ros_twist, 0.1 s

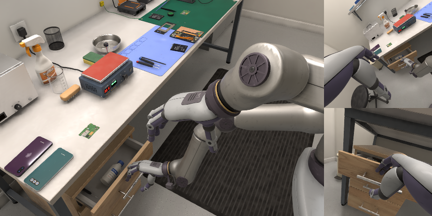R 696 -99 541, 47 30 -83, 87 -26 41, 60, tips 17 13 137, 26 89 138, 6 90 138, -15 90 134. L 487 66 1108, 0 0 -100, -98 21 0, 106, tips 17 12 136, 28 -115 137, 5 -116 138, -18 -116 134. Camera 450 418 1537, 17 -69 -70, -97 -24 0

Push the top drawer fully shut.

right_twist: {linear: {x: 0.024, y: -0.008, z: 0.000}, angular: {x: 0.00, y: 0.00, z: 0.00}}
right_gripper: {position: 0.061}
right_thumb: {thumb_x: 0.000, thumb_y: 0.000, thumb_z: 0.000}
right_index: {index_x: 0.000, index_y: 0.000, index_z: 0.000}
right_middle: {middle_x: 0.000, middle_y: 0.000, middle_z: 0.000}
right_ring: {ring_x: 0.000, ring_y: 0.000, ring_z: 0.000}
left_twist: {linear: {x: 0.000, y: 0.000, z: 0.000}, angular: {x: 0.00, y: 0.00, z: 0.00}}
left_gripper: {position: 0.106}
left_thumb: {thumb_x: 0.000, thumb_y: 0.000, thumb_z: 0.000}
left_index: {index_x: 0.000, index_y: 0.000, index_z: 0.000}
left_middle: {middle_x: 0.000, middle_y: 0.000, middle_z: 0.000}
left_ring: {ring_x: 0.000, ring_y: 0.000, ring_z: 0.000}
